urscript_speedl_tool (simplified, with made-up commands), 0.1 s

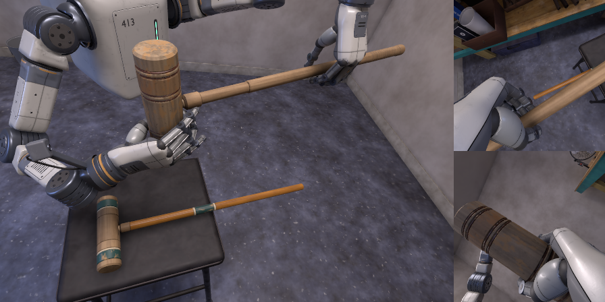R -65 279 347, 39 -32 87, 86 -22 -47, 34, tips 15 27 123, 20 93 127, 4 59 124, -12 74 122, -28 103 103. L 221 241 480, -24 89 39, -41 -46 79, 20, tips 15 -28 125, 20 -63 126, 4 -63 125, -12 -64 122, -28 -62 109. Camera 1245, 9 73 68, 99 -12 0

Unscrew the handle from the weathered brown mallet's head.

right: speedl(in_tool([0.000, 0.000, 0.000, 0.00, 0.00, 0.00]), a=5)
right: rq_move(204)
right: set_thumb([0.000, 0.000, 0.000])
right: set_index([0.000, 0.000, 0.000])
right: set_middle([0.000, 0.000, 0.000])
right: set_ring([0.000, 0.000, 0.000])
right: set_little([0.000, 0.000, 0.000])
left: speedl(in_tool([0.001, 0.004, -0.010, 0.64, -0.03, -0.02]), a=5)
left: rq_move(187)
left: set_thumb([-0.002, 0.022, 0.004])
left: set_index([0.001, -0.022, 0.002])
left: set_middle([-0.001, -0.021, 0.002])
left: set_ring([-0.001, -0.031, 0.000])
left: set_little([0.000, -0.010, 0.001])
